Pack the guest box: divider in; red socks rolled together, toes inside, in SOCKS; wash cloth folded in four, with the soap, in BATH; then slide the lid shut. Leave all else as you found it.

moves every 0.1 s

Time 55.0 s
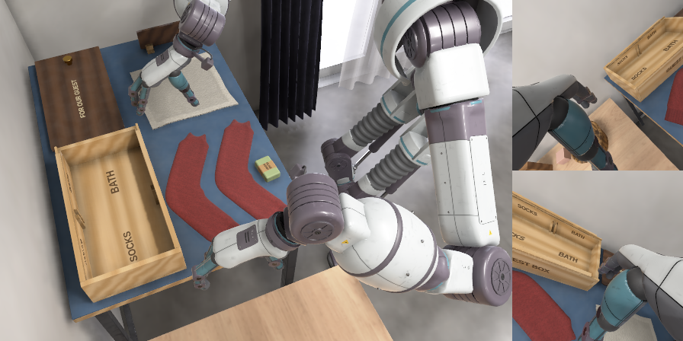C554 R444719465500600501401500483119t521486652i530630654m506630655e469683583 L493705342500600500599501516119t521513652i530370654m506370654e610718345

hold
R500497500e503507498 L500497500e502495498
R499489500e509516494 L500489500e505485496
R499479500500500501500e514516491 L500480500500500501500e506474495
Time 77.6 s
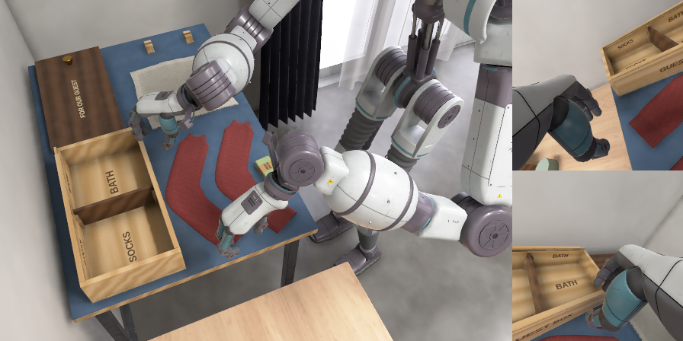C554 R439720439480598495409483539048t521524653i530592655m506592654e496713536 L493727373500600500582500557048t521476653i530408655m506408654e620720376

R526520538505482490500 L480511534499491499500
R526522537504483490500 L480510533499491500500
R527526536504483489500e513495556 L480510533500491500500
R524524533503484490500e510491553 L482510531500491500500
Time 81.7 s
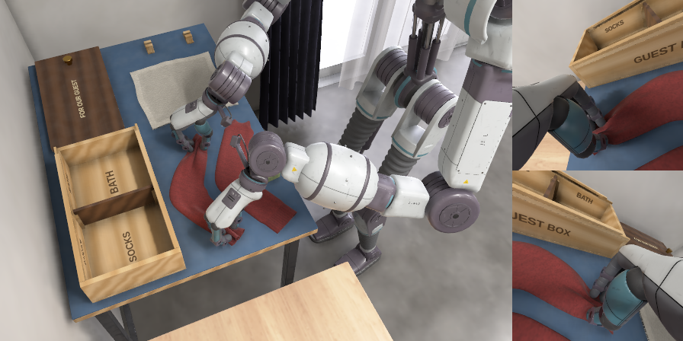C554 R456754460500600500400500505019t521526653i530565655m506566654e509714571 L482754390499600500570501572014t521468653i530434655m506432654e612730395

Ri500496500m499496501 Li500499500m500504500
Rt501509499m499500500 Lt500501501m500503501
Rt502523496i499489496m501496498 Lm499503501
Rt504536490i499482491m501492495 Lt501496500i500500501m500499500
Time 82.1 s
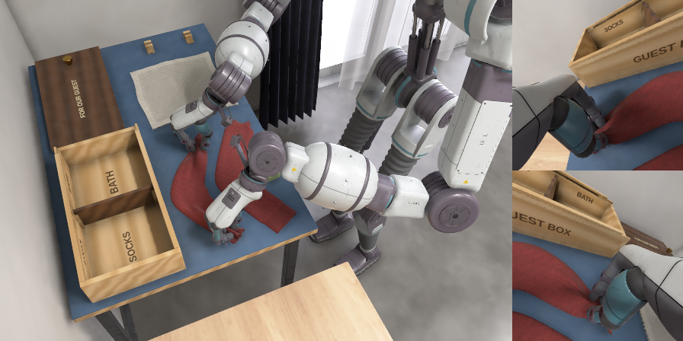C554 R457754460500600500400500505006t521533653i530557653m506561653e509714571 L482754390499600500570500572009t521466653i530436654m506438654e612730395

Rt504537487i499480490m501489495 Lt502481496i500510497m500503498
Rt504533488 Lt503468490i499518492m501508496
Rm501494498 Lt504465487i499521490m501511495
Rt504534487i499479489m501494497 Li499520490
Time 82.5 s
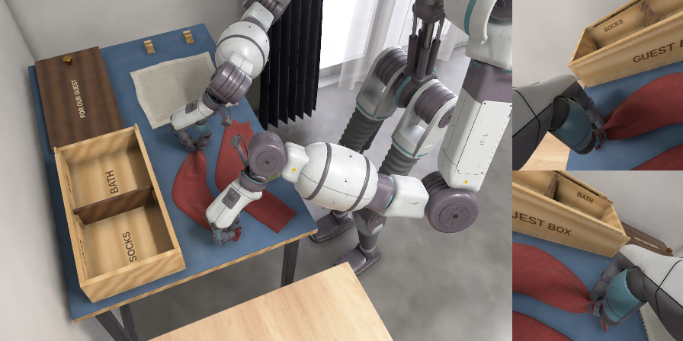C554 R457754460500600499400500505000t521540652i529558653m506555651e509714571 L482754390499600500570500571000t521458652i528439653m507442652e612730395

Rt504534487 Lt504468487i500522490m500508496
R499505500 L500505500m500509496
R500501500 L499502501t504467487i498523490
R500498500t504533487 L499498501t504466486i498523489m502507496
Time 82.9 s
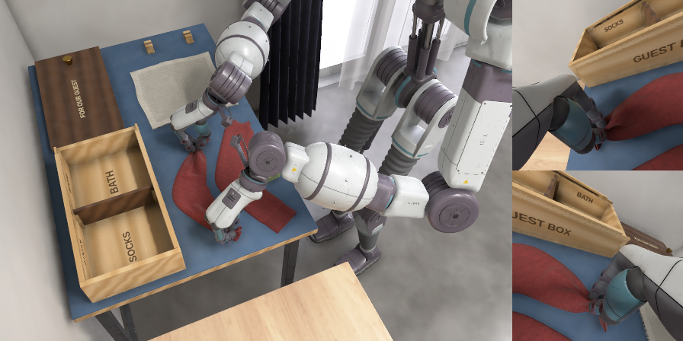C554 R457754460500600500400500505000t522541652i530559654m505554651e509714571 L482754390499600500570500572000t521458652i531441654m505444652e612730395

R500495499 L499495501
R502490499t504533487m502495497 L501490502t505465486
R508484500 L507484505
R515481503 L513482509
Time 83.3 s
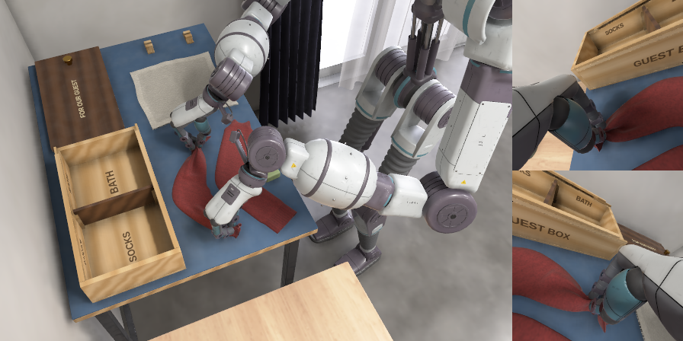C554 R457751460500600500400500505000t522542652i530559654m507555652e509714570 L482751391499600500570500572000t521458652i530441654m508443653e611730395

R523484507m500493496 L521485512
R529490511e507499512 L527490513
R532494513e509499514 L532493513
R528496511 L528495511
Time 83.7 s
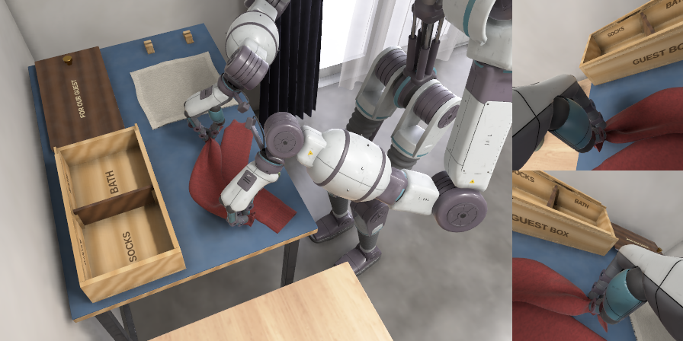C554 R468744464499600499400499505000t522542652i531559654m510556652e511714575 L492744396499600500570501572000t521457652i530441654m509443653e619730396

R516499506 L517499507
R505501502
hold
hold
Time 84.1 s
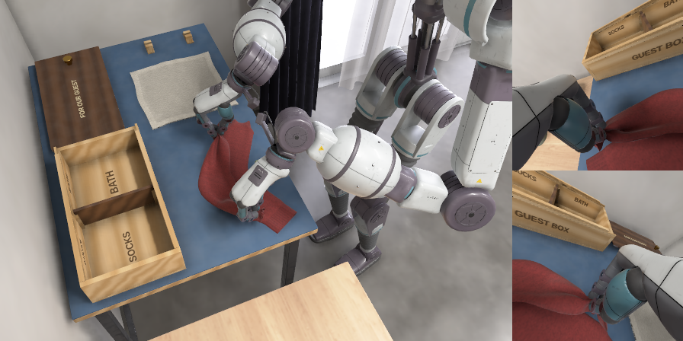C554 R472743465500600500400500505000t522542652i531559654m510556652e513714576 L497743398499600500570500572000t521457652i530441654m509443653e622730397

hold
hold
R501501501 L501502500
R501502500 L501503500
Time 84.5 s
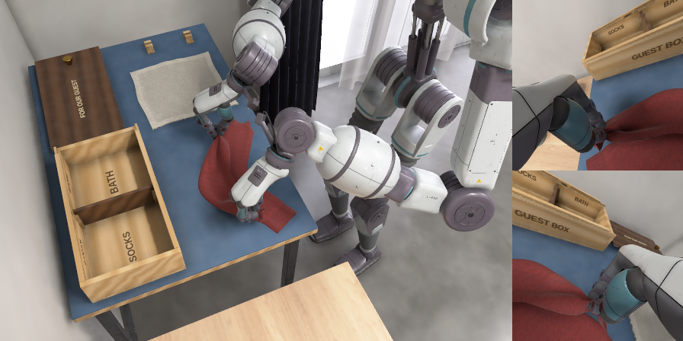C554 R472743465500600500400500505000t522542652i531559654m509556652e513714576 L497743398500600500570500572000t521457652i530441654m509443653e622730397

R500502500 Le501499497
hold
hold
hold
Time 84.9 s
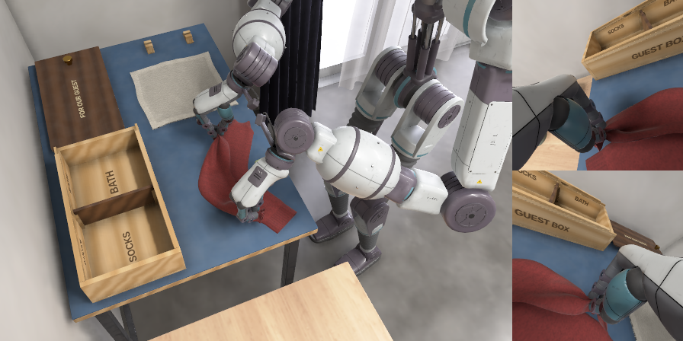C554 R472744465500600500400500505000t522542652i531559654m509556652e513714576 L497744398500600500570500572000t521457652i530441654m509443653e622730396

R515505506 L515504507
R529509512500499500500 L530508512
R538512516e519499521 L538511515
R536511516e517497520 L536511514
